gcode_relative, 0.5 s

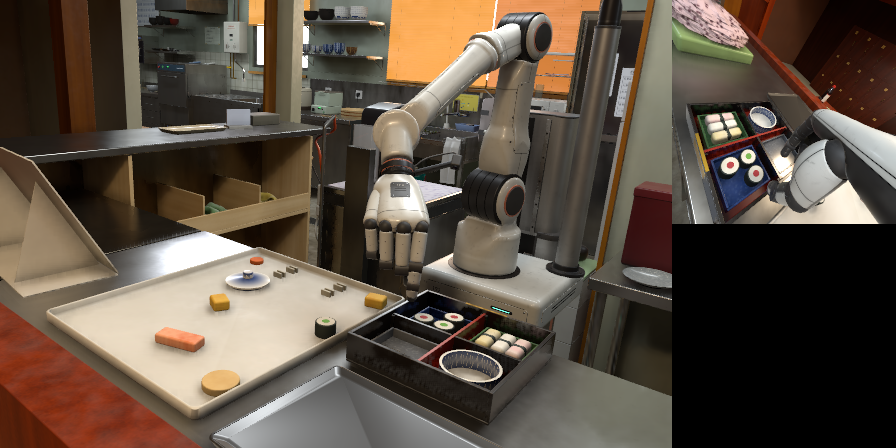R 485 50 1032, 3 11 -99, 82 57 9, 30, tips 21 31 177, 22 102 178, 9 62 105, -14 57 94, -30 55 84. Base. Camera 1295 524 1407, -75 -60 -28, -64 77 5

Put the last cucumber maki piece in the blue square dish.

G91 G1 X40.8 Y-43.5 Z-5.9 A-5.7 B-0.5 C-18.6 S29.7
